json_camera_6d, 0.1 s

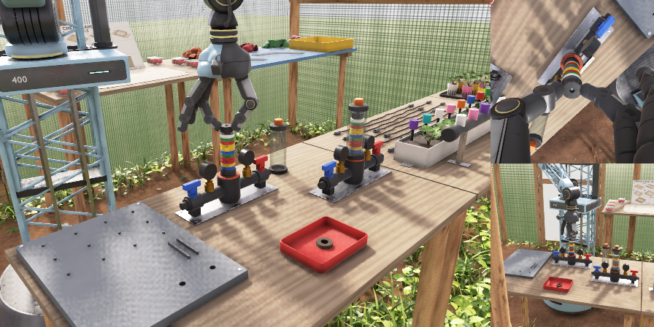R -43 -96 971, 1 93 37, -98 -6 18, 21, tips 0 -23 175, 30 95 176, 0 21 178, -30 95 175. Camera 459, -2 -93 -37
{"arm": {"position": [-0.043, -0.096, 0.971], "rotation": [-0.186, 0.367, -0.912, -0.983, -0.058, 0.176], "gripper": 0.021, "thumb": [0.000, -0.023, 0.175], "index": [0.030, 0.095, 0.176], "middle": [0.000, 0.021, 0.178], "ring": [-0.030, 0.095, 0.175]}}

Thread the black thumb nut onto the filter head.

{"arm": {"position": [-0.042, -0.096, 0.971], "rotation": [-0.295, 0.359, -0.885, -0.955, -0.100, 0.278], "gripper": 0.006, "thumb": [0.000, -0.011, 0.171], "index": [0.030, 0.095, 0.176], "middle": [0.000, 0.000, 0.170], "ring": [-0.030, 0.095, 0.175]}}
